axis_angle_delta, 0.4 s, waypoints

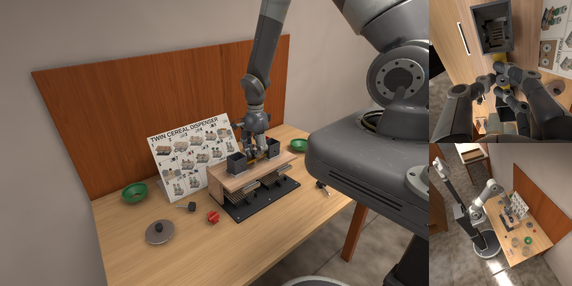R 486 0 204, -1 0 -100, 98 -20 -1, 25, tips 0 -21 175, 30 -7 174, 0 28 179, -30 -5 174. Base. Camera -92 524 678, 76 -44 -48, -54 -84 -8

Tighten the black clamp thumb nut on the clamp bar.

position: 0.3 0.1 0.0; rotation: -0.01 -0.01 -1.00 51.6; gripper: 1.0; thumb: 0.0 1.6 -0.7; index: 0.0 0.0 0.0; middle: 0.0 -1.8 -0.5; ring: 0.0 0.1 0.0
base: 0.0 0.0 0.0
